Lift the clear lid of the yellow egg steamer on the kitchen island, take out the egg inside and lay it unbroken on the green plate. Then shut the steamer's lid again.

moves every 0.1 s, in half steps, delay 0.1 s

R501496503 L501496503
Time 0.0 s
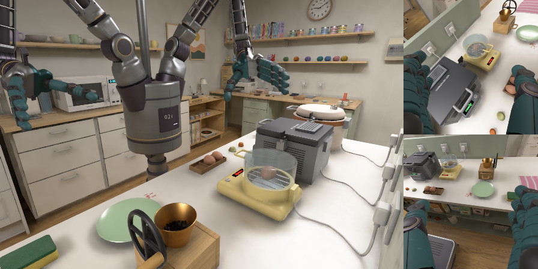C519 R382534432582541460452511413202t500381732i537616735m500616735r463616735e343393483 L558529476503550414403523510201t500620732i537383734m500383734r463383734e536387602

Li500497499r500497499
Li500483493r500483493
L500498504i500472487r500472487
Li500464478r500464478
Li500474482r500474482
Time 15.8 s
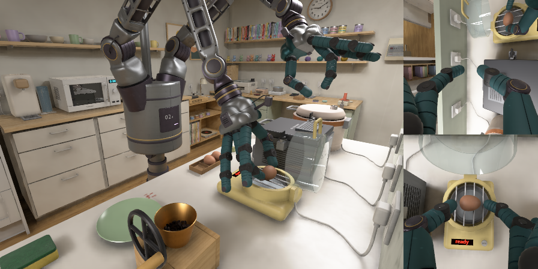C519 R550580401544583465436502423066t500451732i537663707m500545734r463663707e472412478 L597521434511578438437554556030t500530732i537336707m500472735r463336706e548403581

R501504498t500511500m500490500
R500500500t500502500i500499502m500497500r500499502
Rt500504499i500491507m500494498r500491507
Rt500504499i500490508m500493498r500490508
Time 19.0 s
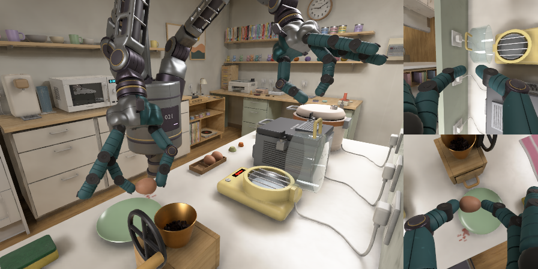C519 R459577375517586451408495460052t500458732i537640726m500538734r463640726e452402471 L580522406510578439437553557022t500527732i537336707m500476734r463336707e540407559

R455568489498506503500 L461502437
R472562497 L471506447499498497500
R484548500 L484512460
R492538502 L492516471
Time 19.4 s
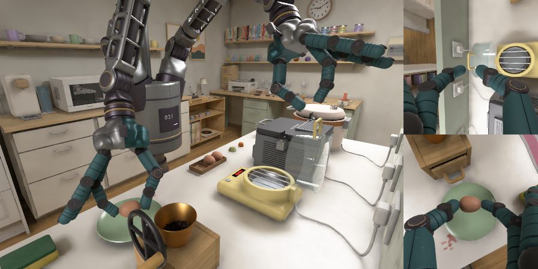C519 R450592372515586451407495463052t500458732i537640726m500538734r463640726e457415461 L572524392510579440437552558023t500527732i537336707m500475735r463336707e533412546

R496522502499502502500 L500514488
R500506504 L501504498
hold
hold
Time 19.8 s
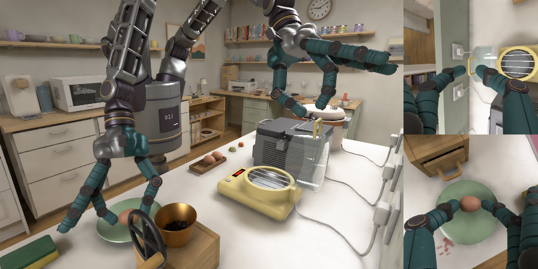C519 R449596372514585450407494463052t500458732i537640726m500538734r463640726e461421459 L571527388511579440437553557023t500527732i537336707m500475735r463336707e532415541

R498496503
hold
R501498503
R502496504 L504496505
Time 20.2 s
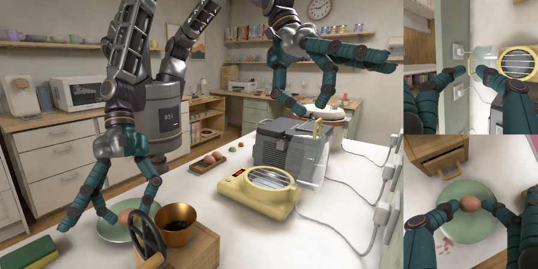C519 R449596372514585450407494463052t500458732i537640726m500538734r463640726e461421459 L571527389511579439437553557023t500527732i537336707m500475735r463336707e532415541

hold
hold
hold
R501496503
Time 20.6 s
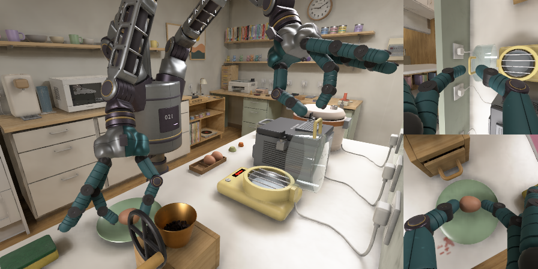C519 R450596372514585450407494463052t500458732i537640726m500538734r463640726e462421460 L572527389511579439437553557023t500527732i537336707m500475735r463336707e532415542

R500496504
R499498506
R495500509
R494502510e496508491
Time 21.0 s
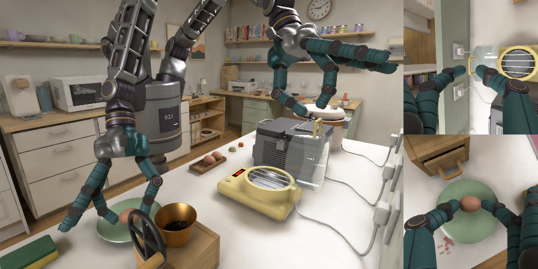C519 R450596372514586450407494463052t500458732i537640726m500538734r463640726e462421460 L572527389511579439437553557023t500527732i537336707m500475735r463336707e532415542

R494504510e496508491
R494504510e502512492
R495504509e506512494
R496502507e506512494
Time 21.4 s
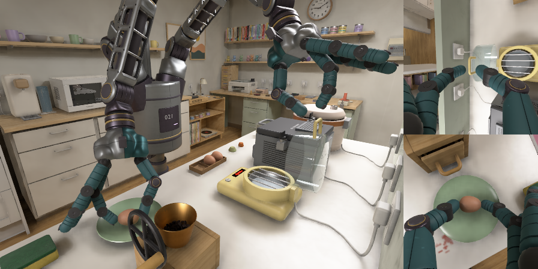C519 R448598374514586450407494463052t500458732i537640726m500538734r463640726e462422459 L572527389511579439437553557023t500527732i537336707m500475735r463336707e532415542

R496504507e503512495 L500496504
R499504506e503514495
R501496503e502506497
R501494503
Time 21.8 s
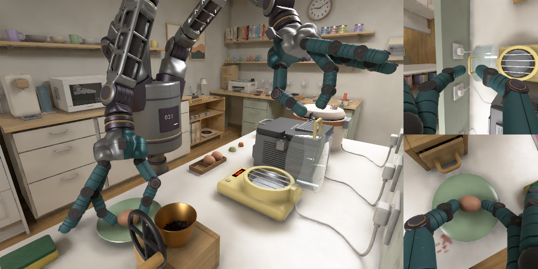C519 R448599375514585450407494463051t500458732i537640726m500538734r463640726e462424458 L572527389511579439437553557023t500527732i537336707m500475735r463336707e532415542

hold
R498496503
hold
hold
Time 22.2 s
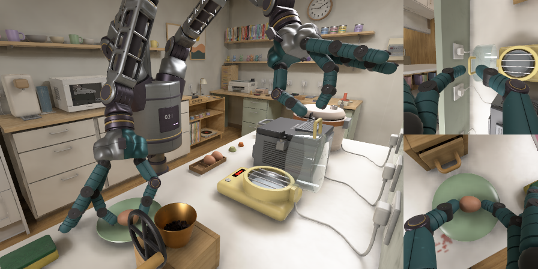C519 R448599375514586450407494463052t500458732i537640726m500538734r463640726e462424458 L572527389511579439437553557023t500527732i537336707m500475735r463336707e532415541

R500496504t500504499i500502499m500494498r500502499 L505506496t500499500m500501500
R500496504498500499500t500502499i500501499m500497499r500501499 L510518487m500502499
R501496503497500498500t500499500i500499500m500501500r500499500 L512526484t500496499i500504504m500506498r500504504
R501494503i500499500r500499500 L511524486t500499500i500501500m500501500r500501500
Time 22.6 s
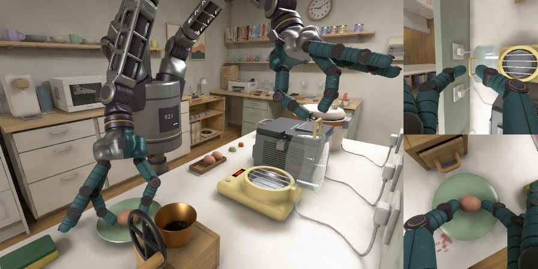C519 R447599375514585449407494464052t500457732i537640725m500538734r463640725e463424458 L573530387511579440437553557021t500526732i537336707m500477734r463336707e533417540

R500484504t500498500i500498501m500502500r500498501 L508516491t500498499i500502501m500503499r500502501
R498468503t500497500i500501500m500502500r500501500 L506510494498498499500t500499500i500496497m500499501r500496497
R498452503t500496500i500504498m500505500r500504498 L504502498t500496501m500503501
R497440505t500498500i500514491m500504500r500514491 L500500500t500497501
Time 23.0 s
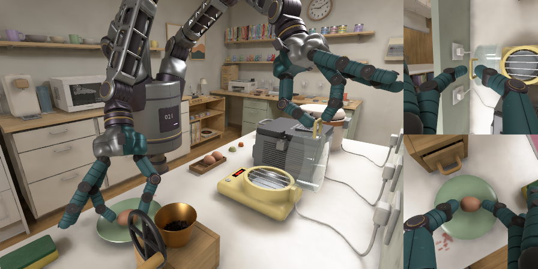C519 R447595375515585449407494464057t500455732i537641725m500541734r463641725e463422460 L575534384511579440437552557017t500524731i537342712m500479734r463342712e534422536

R498430511t500493500i500516487m500508500r500516488 Lt500496500m500504500
R497424517t500488500i500513490m500512500 Lt500495500m500505500
R494422522i500511492r500509493e458434535 Lt500495500m500505500
R493428526r500506495e457440532 L497494505t500495500m500505500
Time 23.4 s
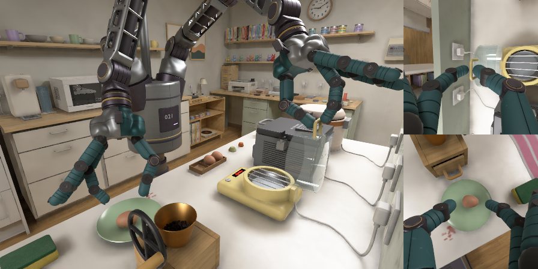C519 R447581377515585449407494464077t500446732i537651718m500551734r463654715e457409466 L575534384511579440437553557007t500519732i537338708m500484735r463338708e533423536

R493440524i500506495r500506494e464450529 L491494511t500501500m500501500
R495450520i500508492e468462525 L484494518498500499500t500498499i500500499m500505498r500500499
R495460516r500506494e474472519 L472494527497500498500t500496498i500505504m500508497r500505504
R497468512i500506495r500509492e481480512 L460494539498500496500t500495498i500509507m500507497r500509507
